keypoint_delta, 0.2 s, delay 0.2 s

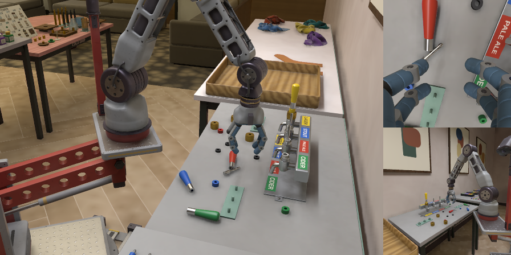R 186 598 1066, 1 100 0, 100 -1 -2, 46, tips 18 -31 147, 18 31 147, -18 31 147, -18 -31 147. Base. Camera 700, 1 45 89, 100 -2 0

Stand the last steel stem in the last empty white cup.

R467524522501500519502500477t500500500i500500500m500500500r500499500
